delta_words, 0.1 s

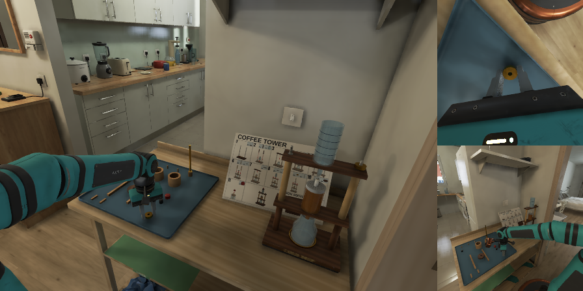R -244 647 691, 0 100 0, -87 0 -50, 29. Base. Camera 676, 2 44 90, 100 -4 0

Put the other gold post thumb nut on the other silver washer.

R right 18 up 41 near 2 close 10 B500500500
